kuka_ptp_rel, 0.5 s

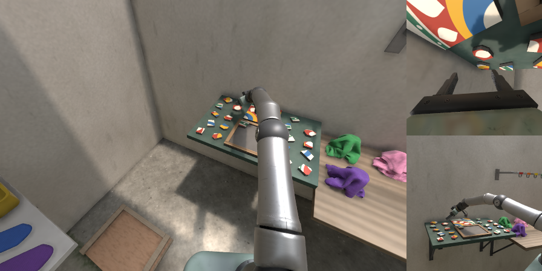R joints 7 70 2 36 29 28 120, 932 -48 94, 76 16 -63, -42 86 -29, 79. Torso joints 470. Camera 15 154 665, 72 4 -70, 5 -100 0

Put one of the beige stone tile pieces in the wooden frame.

PTP_REL {A1 -0.61, A2 9.48, A3 1.08, A4 -9.95, A5 6.24, A6 -2.10, A7 13.18}
